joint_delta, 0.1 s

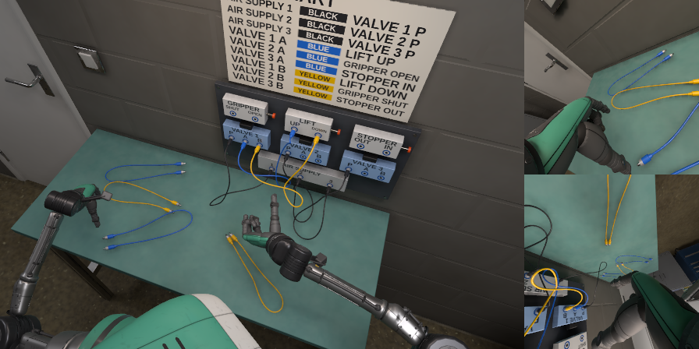R joints 116 46 -89 125 66 -42 -93, 522 40 266, 89 46 1, -26 53 -81, 96, tips 15 -11 123, 23 101 126, 6 105 125, -10 40 66, -21 39 60. L joints -15 67 49 110 56 -84 31, 441 559 113, -1 0 -100, -84 -54 0, 67, tips 15 9 124, 15 -102 125, 6 -43 75, -10 -40 66, -21 -39 59. Torso joints 180. Base. Camera 50 -138 1104, 56 20 -80, 34 -94 -1

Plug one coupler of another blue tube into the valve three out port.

R499503500501502502497481t500514501i500490500m500488500r500500500l500501500 L471426511539459513483480t500487500i500514496m500500500r500500500l501499500 B500500500
